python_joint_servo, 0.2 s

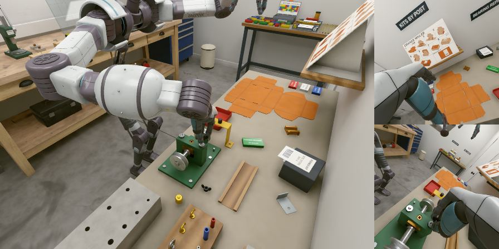R joints 104 69 -80 80 122 -81 -78, 694 -478 156, 1 0 -100, 7 100 0, 6, tips 20 43 153, 34 68 155, 9 72 154. L joints 111 42 -48 114 68 -112 57, 659 164 462, 0 0 -100, -100 0 0, 119, tips 22 14 152, 30 -130 154, 6 -130 154. Torso joints 477. Base. Camera 875 -1007 656, -32 71 -63, 91 42 0
right.servo_j([1.819, 1.199, -1.403, 1.398, 2.134, -1.417, -1.353])
right.gripper.move(0.006)
right.move_thumb(0.020, 0.043, 0.153)
right.move_index(0.034, 0.068, 0.155)
right.move_middle(0.009, 0.072, 0.154)
left.servo_j([1.929, 0.742, -0.834, 1.998, 1.188, -1.951, 0.996])
left.gripper.move(0.119)
left.move_thumb(0.022, 0.014, 0.152)
left.move_index(0.030, -0.130, 0.154)
left.move_middle(0.006, -0.130, 0.154)
torso.move(0.477)
base.move(0.000, 0.000, 0.000)

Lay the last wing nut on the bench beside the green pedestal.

right.servo_j([1.825, 1.199, -1.397, 1.398, 2.133, -1.426, -1.346])
right.gripper.move(0.000)
right.move_thumb(0.021, 0.057, 0.149)
right.move_index(0.032, 0.060, 0.152)
right.move_middle(0.008, 0.066, 0.152)
